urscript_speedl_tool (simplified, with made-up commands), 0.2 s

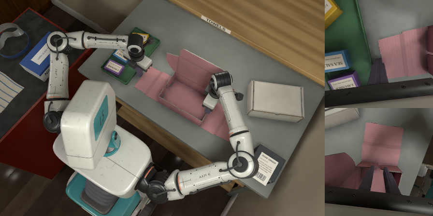R 210 1132 451, 0 100 0, -54 0 -84, 30. L -110 1192 653, 0 100 1, 80 1 -59, 0. Base. Camera 1204, 0 93 37, 100 0 0

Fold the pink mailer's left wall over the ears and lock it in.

right: speedl(in_tool([0.000, 0.000, 0.000, 0.00, 0.00, 0.00]), a=5)
right: rq_move(189)
left: speedl(in_tool([-0.004, 0.008, -0.010, 0.03, 0.32, 0.00]), a=5)
left: rq_move(255)
set_base([0.000, 0.000, 0.00])
